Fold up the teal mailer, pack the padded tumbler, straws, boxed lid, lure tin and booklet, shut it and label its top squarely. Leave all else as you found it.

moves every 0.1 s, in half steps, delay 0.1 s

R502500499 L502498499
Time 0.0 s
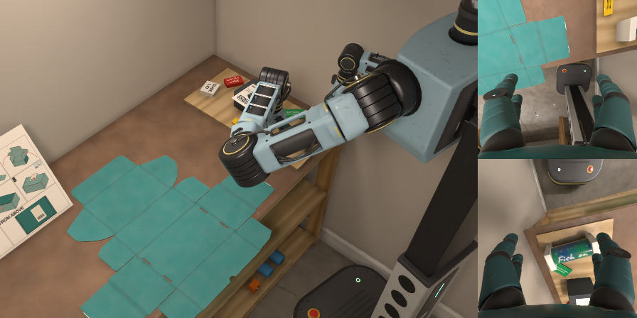C548 R586786563500600500420500440112t519434631i519566631m481566631r481434631e654730528 L523761503500600500580500560112t519566631i519434631m481434631r481566631e505698429

B501503502
B502510506
B504519511
B506529517
B508538523
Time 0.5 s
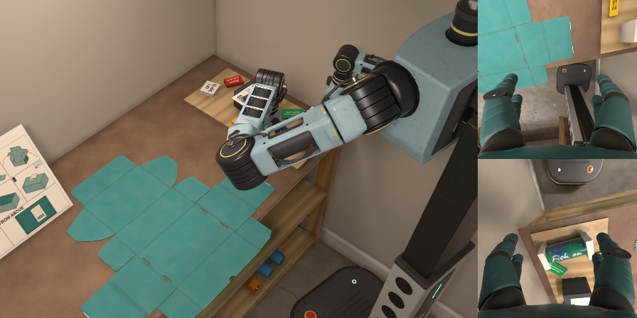C548 R578787559500600500422500438112t519434631i519566631m481566631r481434631e646730526 L516761498500600500578500563112t519566631i519434631m481434631r481566631e500698423

B509547527
B510553531
L501500496 B511558534
B512561536
B512563537
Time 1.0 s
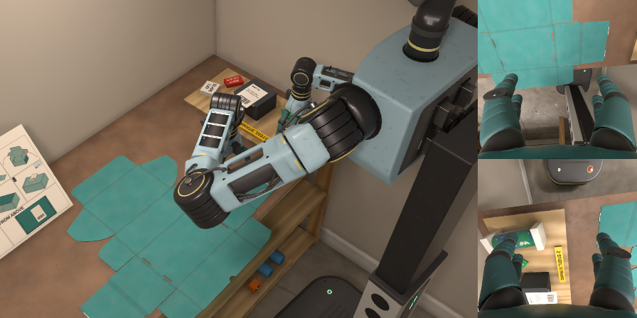C548 R545787543500600500429500430112t519434631i519566631m481566631r481434631e621730518 L490761475500600500571500570112t519566631i519434631m481434631r481566631e484698403

B512563537
B512562536
B511558534
B510553531
B509546527
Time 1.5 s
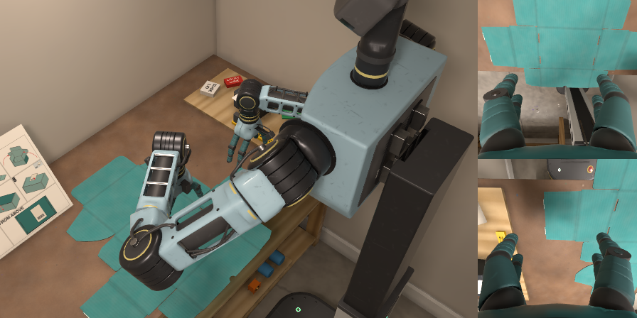C548 R506787517501600500438500422112t519434631i519566631m481566631r481434631e585730502 L460762443500600500562499579112t519566631i519434631m481434631r481566631e464698370

B508538523
B506529517
B504519511
B502509505
hold
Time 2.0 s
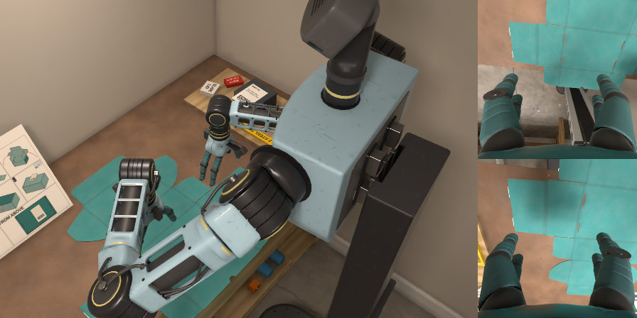C548 R488787502501600500443501418112t519434631i519566631m481566631r481434631e565730491 L447761425500600500557499582112t519566631i519434631m481434631r481566631e455699350

hold
R504498501
hold
hold
hold
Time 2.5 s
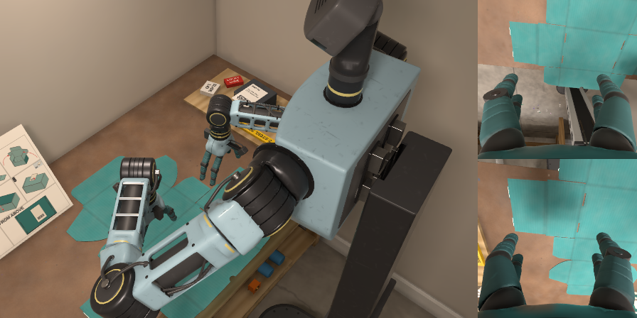C548 R489787502500600500443500418112t519434631i519566631m481566631r481434631e564730491 L448761426500600500557500582112t519566631i519434631m481434631r481566631e454698350

hold
hold
hold
hold
hold
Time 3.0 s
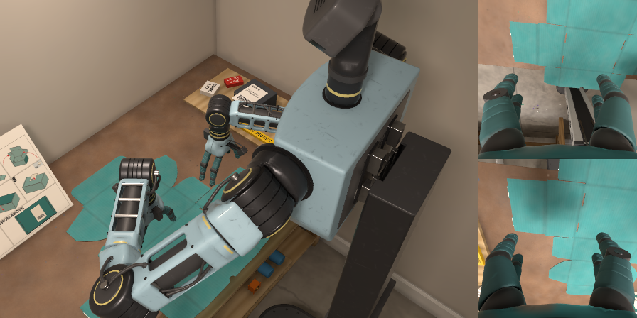C548 R489786502500600500443500418112t519434631i519566631m481566631r481434631e564730491 L448761426500600500557500582112t519566631i519434631m481434631r481566631e454698350

hold
hold
hold
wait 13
L507500502501500497500
L518500511506498492500
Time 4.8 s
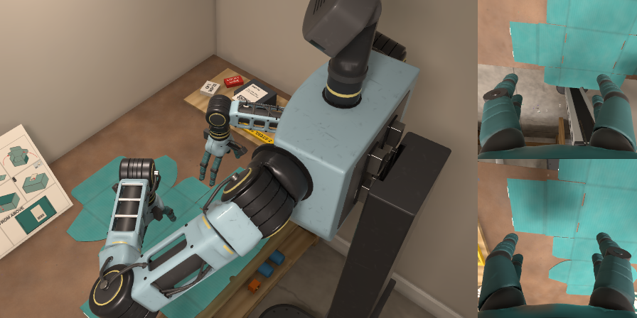C548 R489786502500600500443500418112t519434631i519566631m481566631r481434631e564730491 L448761425500600500557500582112t519566631i519434631m481434631r481566631e454698350

L538502526514496483500e499500503
L565500545524494471500e498498501
L591494561535488457500e496494501
L615480579543482442500e497494499
L633460594550472427500e497494499
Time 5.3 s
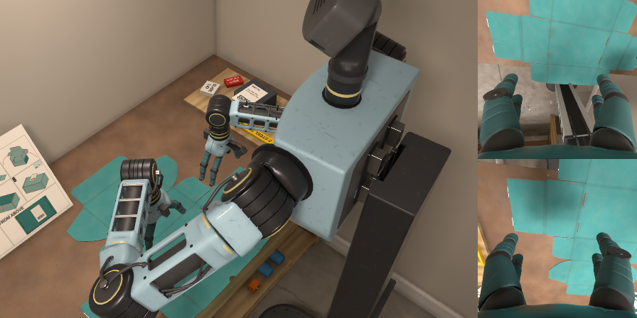C548 R489786502500600500443500418112t519434631i519566631m481566631r481434631e564730491 L455762431512599510553485583112t519566631i519434631m481434631r481566631e454698350

L640436609554458413500e497494499
L632408619556442400500e497494497
L607384625553426391500e497494497
L567366626547408382500e497492497
L510362625536392377500e497492497
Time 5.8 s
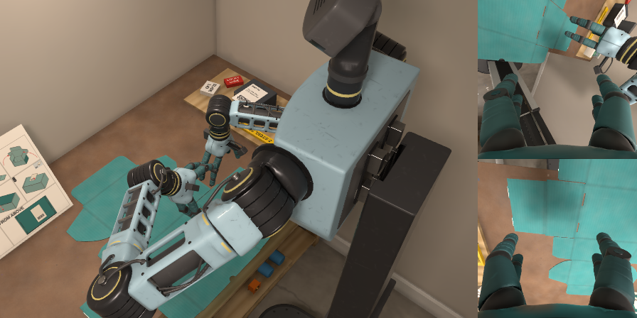C548 R489786502500600500443500418112t519434631i519566631m481566631r481434631e564730491 L481749453551570550508438578112t519566631i519434631m481434631r481566631e453697350

L447368618528380376500e497494499
L386386603519370381500e496494501
L341414580507364389500e495494504
L316452548491362400500e494492506
L317490512475366407500e492492509
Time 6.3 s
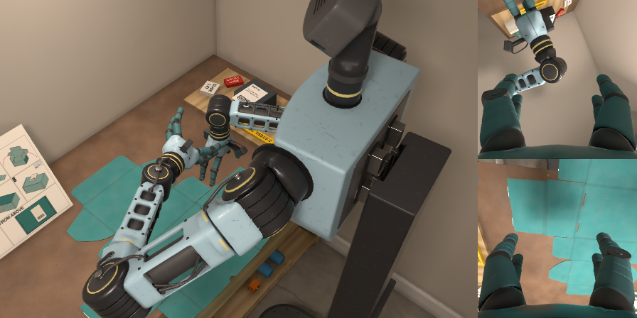C548 R489786502500600500443500418112t519434631i519566631m481566631r481434631e564730491 L472723476527519594415459533112t519566631i519434631m481434631r481566631e452695350

L337528476461376416500e489488512
L377560443445388421500e488488514
L423582415430404426500e486486517
L470588394421422431500e486484517
L514584380414440435500e486486517
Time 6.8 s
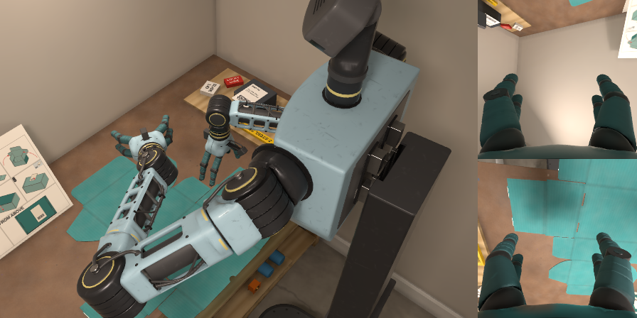C548 R489786502500600500443500418112t519434631i519566631m481566631r481434631e564730491 L440727473467544583410511458112t519566631i519434631m481434631r481566631e450692352

L545572372414456441500
L563552375418468446500
L571534381424480453500
L569518394433488460500
L562506411444496468500
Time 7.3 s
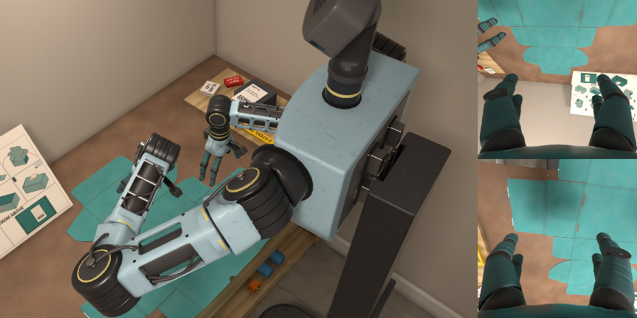C548 R489786502500600500443500418112t519434631i519566631m481566631r481434631e564730491 L446742449474589537433511426112t519566631i519434631m481434631r481566631e448689354

L548500432457500476500
L534496454469500482500
hold
hold
hold
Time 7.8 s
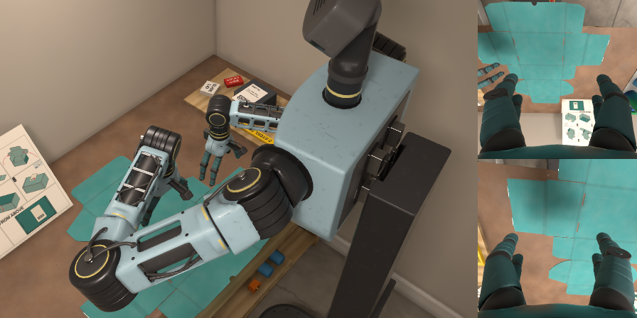C548 R489786502500600500443500418112t519434631i519566631m481566631r481434631e564730491 L455743435489599510436500423112t519566631i519434631m481434631r481566631e447688355

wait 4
L504498499
hold
hold
hold
R502470480501502502500t500502500i500499500m500499500r500501500 Lt500498500i500502500m500502500r500498500
R501442462504504505500t500505501i500493502m500493502r500507502 Lt500495502i500508503m500508503r500493503
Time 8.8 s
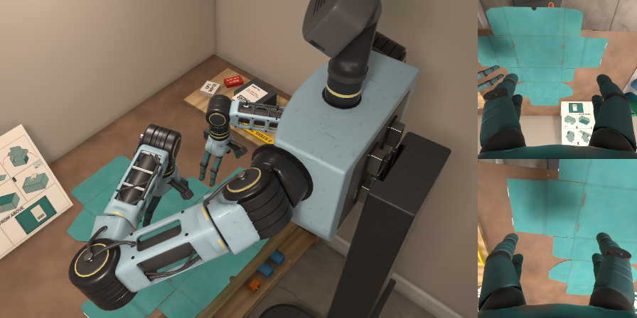C548 R489786502500600500443500418112t519434631i519566631m481566631r481434631e564730491 L455742435490599509436500423112t519566631i519434631m481434631r481566631e447688355

R501418445504506507500t500504500i500496500m500496500r500504500 L504498499t500496500i500505500m500505500r500496500
R501408439506506506500t500504500i500496500m500496500r500504500 Lt500498501i500504501m500504501r500496501
R501406437504506507500t500503499i500498499m500498499r500502499 Lt500491502i500514503m500514503r500486503
R500406435504506507500t500504499i500497499m500497499r500503499 Lt500497499i500502499m500502499r500498499
R498406435504506507500t500504499i500497499m500497499r500503499 L503500501t500499498
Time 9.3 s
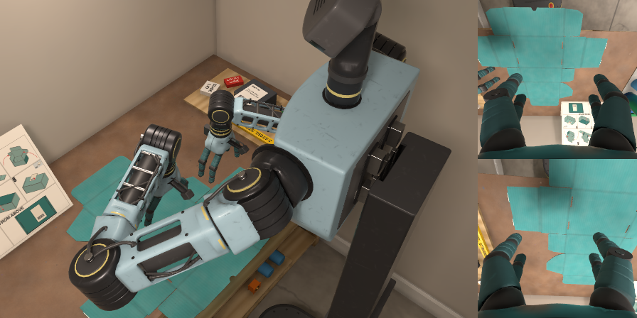C548 R488773493496600503441500420104t519440631i519560632m481560632r481440632e566731488 L456742435490599509436500423103t519560633i519442633m481442633r481559633e447688355

R498404435504506507500t500505500i500496500m500496500r500504500 Lt500496498i500502497m500502497r500498497
R494400435505504509500t500506500i500495500m500495500r500505500e464480545 Lt500496501i500505501m500505501r500495501
R498402435504506507500t500506500i500495500m500495500r500505500e450454608 Lt500488502i500518502m500518502r500482502
R501404437504506505500t500505500i500495500m500495500r500505500e434426649 L504500499500502500500t500496499i500503499m500503499r500497499
R508414445503506503500i500495500m500495500r500505500e425412639 Lt500499498i500499498m500499498r500501498
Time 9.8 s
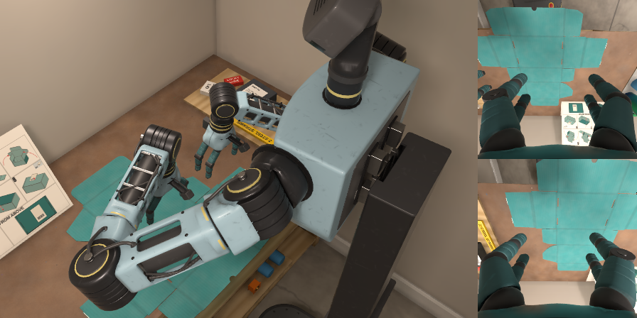C548 R487754480490599507438499422090t519448631i519554631m481554631r481446631e561729490 L456742435490599509436500423087t519552632i519450633m481450633r481551633e447688355

R511438461t500503500i500498500m500498500r500502500e440428595 Lt500500499i500497498m500497498r500503498
Rt500507501i500492501m500492501r500508501e464456551 L504498501t500493500i500509500m500509500r500491500
R508486491499502498500t500500501i500498500m500498500r500502500 Lt500498500i500501500m500501500r500499500
Rt500499500
Lt500503500
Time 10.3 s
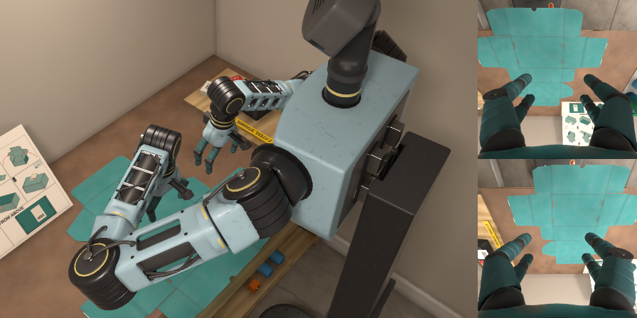C548 R487743473489599509436500423077t519454631i519548632m481548632r481452632e552718508 L456743435490599509435500424074t519546631i519456632m481455632r481545632e447688355

hold
Rt500499500
R502504499 L502504499
R502512499e498512501 L502512499e500514500
R504524499e498524501 L502526499e500528500
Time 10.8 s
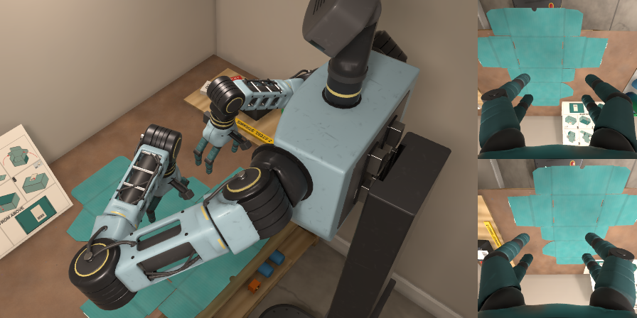C548 R487743473489599509435500424081t519451631i519549631m481549631r481451631e551718508 L456743435490599509435500424081t519549631i519452631m481452631r481549631e447688355

R504538499e498540501 L502538499e500542500
R503550501e500550500 L502550499e500552500
R503562501e503556501 L502560499e500558500
R503570501e504560501 L504568499e502562499
R502566499e503560501 L504566499e501562502
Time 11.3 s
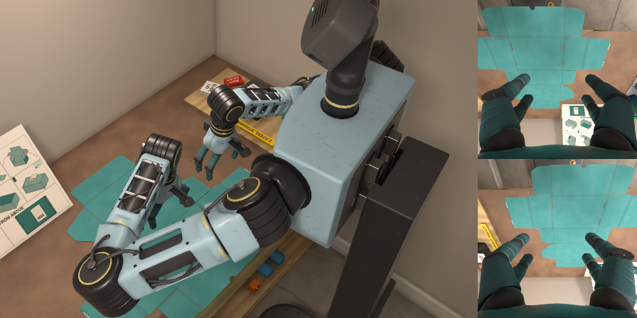C548 R487750473489599509435500424082t519451631i519549631m481549631r481451631e551725509 L456750435490599509435500424081t519549631i519452631m481452631r481549631e447696355

R502562499e500560500 L504562501e501562502
R502558499e500558500 L504558501e501560502
R502558499e500558500 L503558501e501558502
R502556499e500556500 L502556499e500558500
R504554499e498556501 L502554499e500556500
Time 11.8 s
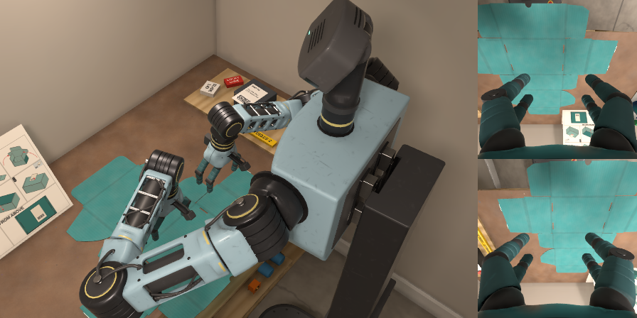C548 R487763473489599509435500424082t519451631i519549631m481549631r481451631e552736508 L456763435490599509435500424081t519549631i519452631m481452631r481549631e447707355

R504556499e500556500 L502556499e500558500
R504554499e500556500 L502554499e500556500
R503554501e500556500 L502554499e500556500
R503556501e500556500 L503556501e500556500
R503554501e498556501 L504554501e498556501
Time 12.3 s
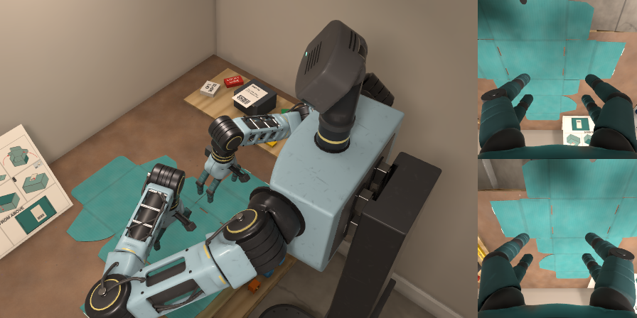C548 R488774473489599509435500424082t519451631i519549631m481549631r481451631e552747508 L456774435490599509435500424081t519549631i519452631m481452631r481549631e447718355

R502556499e498558501 L504556501e499558503
R502556499e498558501 L502556499e500558500
R502558499e500558500 L502558499e500558500
R502556499e500556500 L502556499e500558500
R502554499e500556500 L502554499e500556500
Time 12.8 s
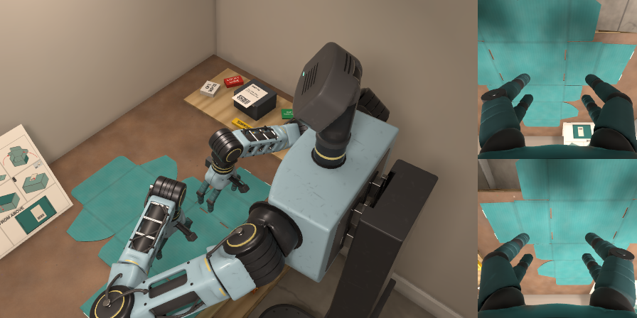C548 R487785473489599509435500424082t519451631i519549631m481549631r481451631e552758508 L456785435490599509435500424081t519549631i519452631m481452631r481549631e447729355

R502554499e498556501 L502554499e500556500
R503554501e498556501 L502554499e500556500
R503556501e500556500 L502556499e500558500
R503554501e500556500 L503554501e501556502
R502550499e498554501 L504550501e499554503
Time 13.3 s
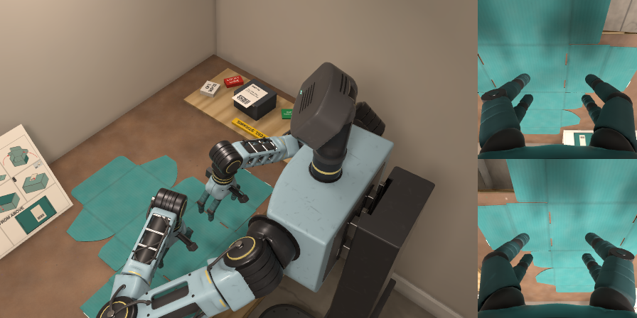C548 R487795473489599509435500424082t519451631i519549631m481549631r481451631e552769508 L456795435490599509435500424081t519549631i519452631m481452631r481549631e447740355

R502540499e494552500 L503540501e496550501
R502528499e494538502 L502526499e498536501
L502514499
hold
hold
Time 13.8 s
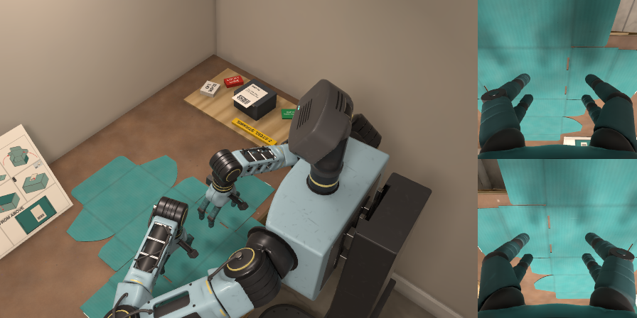C548 R487803473489599509435500424082t519451631i519549631m481549631r481451631e551778509 L456803435490599509435500424081t519549631i519452631m481452631r481549631e447749355

hold
R502516499t500501500i500499500m500499500r500501500e503496510 L502516499
R502530499t500506500i500492500m500492500r500508500e504488520 L500530500t500495500i500507500m500507500r500493500
R500542500t500505500i500496500m500496500r500504500e506484525 L500542500501500502500t500496500i500504500m500504500r500496500
R500546500t500505497i500495497m500495497r500505497e505482528 L500546500t500495499i500504499m500504499
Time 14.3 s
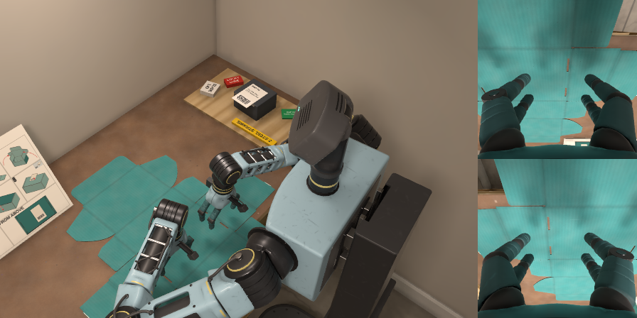C548 R487806473489599509435500424075t519454631i519546631m481546631r481454631e551778510 L456806435490599509435500424076t519547631i519454631m481454631r481546632e447750355

R500546500t500504498i500497500m500497500r500503500e506488519 L498546501t500495494i500504494m500504494r500496495
R501548502t500508500i500488499m500488499r500512499 L498548501t500495500i500507500m500507500r500493500
R500548500498500501500t500503493i500496491m500496491r500504491 L500548500500498500500t500488500i500518498m500518498r500481499
R500552500t500503491 L500550500t500497493i500503491m500503491r500496491
R500554500t500501491i500501491m500501491r500499491 L501554502t500499490r500501490
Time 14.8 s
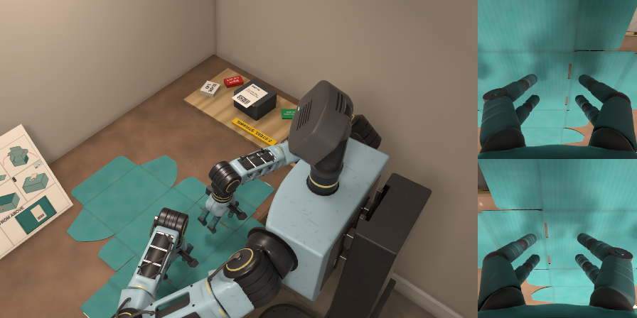C548 R487815473489599509435500424058t519462626i519537627m481537627r481463627e553776513 L455815435489599509435500424053t519536630i519466629m481466629r481534630e448753355

R502556499t500501499i500497499m500497499r500503499 L501556502t500502491i500495491m500495491r500505491
R502554499t500508498i500487497m500487497r500513497 L502554499t500499499i500501499m500501499r500499499
R502548499t500501499i500498499m500498499r500502499 L502548499t500491498i500513497m500513497r500486497
R502532499t500504498i500494498m500494498r500506498 L502532499t500499499i500503499m500503499r500497499
Rt500505498i500493497m500493497r500507497 Lt500497497i500506497m500506497r500494497
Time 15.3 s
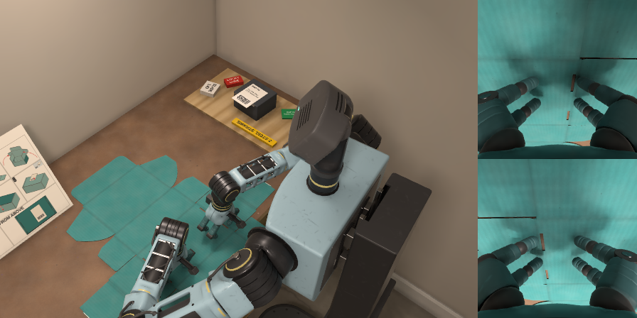C548 R487825473489599509435500424048t519467620i519531621m481531621r481469621e555778512 L455825436489599509436500423046t519532620i519470620m481470620r481530621e450756356

R503510501t500503499i500496499m500496498r500504498 Lt500506499i500492499m500493499r500508498
Rt500500499i500501499m500502499r500498499 Lt500506500i500490500
Rm500505499r500495499 Lt500507500i500489501m500493500
Rt500497500i500505500m500506500r500494500 Lt500507501i500489502r500503500
Rt500496501i500506501m500505500r500495500 Lt500508501i500491502
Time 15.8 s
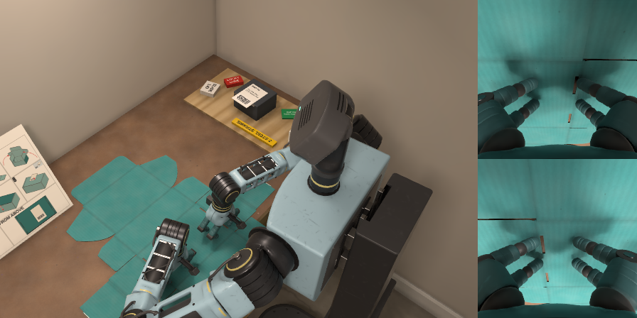C548 R487826473490599508435500424043t519469618i519528618m481530619r481470619e555778512 L455826436489599509436500423051t519533617i519466617m481465619r481536619e450757357

R502506512500498500500i500506501 L502504508501498502500t500508502i500491502
R501504529500494500500i500506501m500503500r500497500 L507506521501496502500t500509502i500491502
R501504554501492502500 L511506543501492502500t500507502i500491502
R499506576501488502500t500496501 L516508562500488500500i500492502
R499506590501488502500 L518508576502486499500
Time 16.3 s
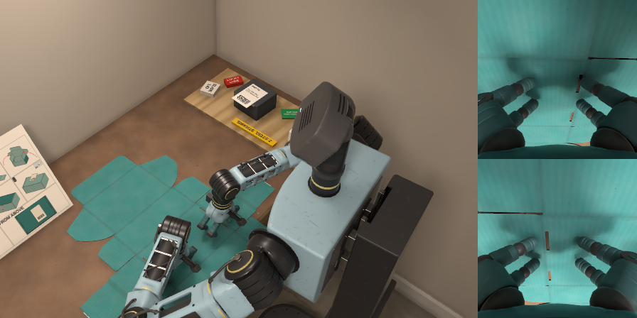C548 R487826477489599508438500422051t519467618i519535618m481535619r481465619e556777513 L456826439489599508438500422060t519540620i519463619m481463619r481537619e450758359

R501506594500486500500i500501501 L522508581502486499500t500500499
R501506584501488502500 L519508574503486501500t500497498
R500506567501490502500 L517508560t500495497i500494501
R502506546 L513508540t500494496
Rm500501500r500499500 L508508525501496502500t500494496
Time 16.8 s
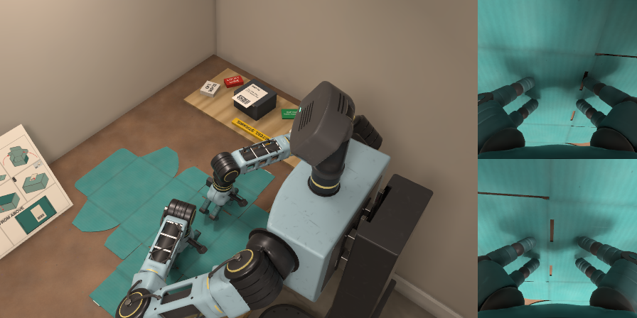C548 R487826492489599507444500417054t519465618i519535618m481535619r481465619e562772520 L459826451489599508444500417064t519542621i519462619m481463619r481537619e451762372

Lt500494496i500495501
R499506504 Lt500493496
Lt500492496i500496501
Lt500492495i500497500
L504508505t500492495
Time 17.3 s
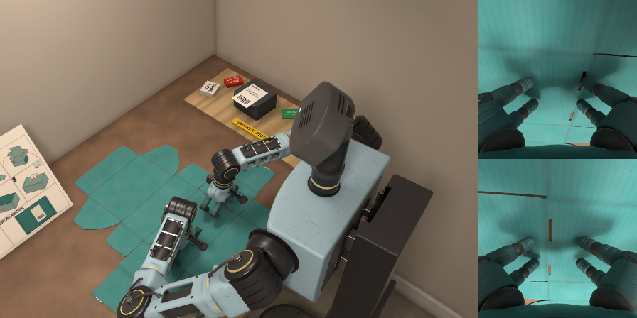C548 R487826494489599507445500417054t519464618i519534618m481536618r481464618e563771521 L459826453490599508445501417063t518540620i519461620m481463619r481537619e451763374

Li500498500
R502502499 L503504501t501491495i500499500
R504496499 L502498499
R510474499498500501500 L502476493499500503500t500492495i500500499
R518454498496500501500t500503499i500498499m500497499r500503499 L501454485500500500500t499494495i500506496m500506496r500494496
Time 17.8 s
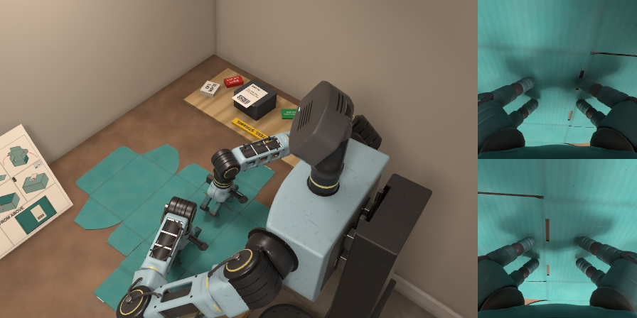C548 R487826494489599507445500417054t519464618i519535618m481536618r481464618e563772521 L459826453490599508445501417054t519532616i519462619m481463619r481537619e451763374

R532452500492500502500t500506497i500492497m500492497r500508497 L500452468505502496500t500498499i500506498m500505498r500495498
R544468501487502504500t500510496i500486495m500486495r500514495 L502468453508502491500t500496499i500511497m500510497r500490497
R553488502485502505500t500505495i500495495m500495495r500505495 L501490443508504487500t500499500i500505497m500504498r500496497
R558500503482502504500t500502498i500497498m500497498r500503498 L501502439510504484500t500496498i500505499m500505499r500495499
R558506505482502504500t500501497i500502497m500501497r500499497 L501506439510504484500t500499498i500502496m500502496r500498496
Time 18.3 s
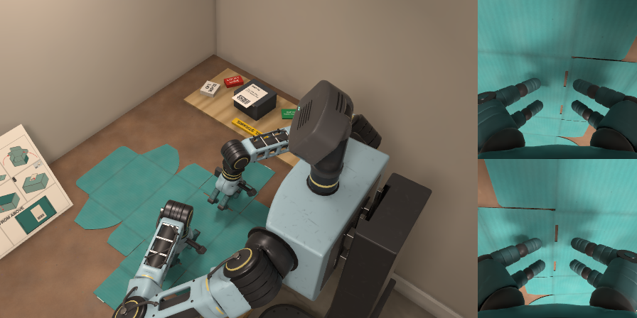C548 R494820494486599501444493417037t519472614i519526614m481526614r481474614e569769525 L459820446494599512444507418040t519527613i519471616m481471615r481529615e450760366

R560508504480502504500t500501499i500500499m500499499r500501499 L501506437510504484500t500499497i500502496m500502496r500498496
R560508504480502504500t500506497i500493496m500492496r500508496 L501506437510506484500t500499497
R560506504480502504500t500502497i500499497m500499497r500501497 L501506437510506484500t500498498i500505496m500501497r500499497
R558506505482502504500 L501506439509506482500t500497499i500502498m500502498r500498498
R558506505482502504500t500502498i500497498m500497498r500503498 L501508439509504482500t500495500i500503498m500502498r500498498
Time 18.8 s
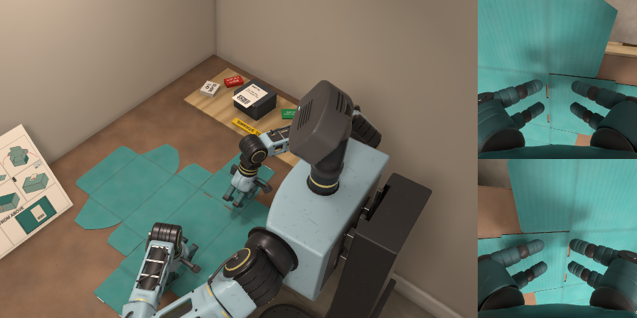C548 R505821495483598488444481420031t519476610i519523610m481523610r481477610e584764528 L459821434505598519442518420033t518524609i519475611m481474611r481526611e452755350

R558508505482502504500t500504498i500494497m500494497r500506497 L501508439509504482500m500503499r500497499
R560508504480502504500t500506497i500490495m500490495r500510495 L501508437510504484500t500495500i500508499m500505499r500492499
R560506504480504504500t500504500i500495500m500495500r500505500 L501506437510504484500t500496499i500506499r500496499
R558506505482502504500t500504501 L502506441510504486500t500497500i500506500m500505500r500494500
R541504504487502504500t500501501i500499501m500499501r500501501 L501504456507504489500t500499499i500502499m500502499r500498499
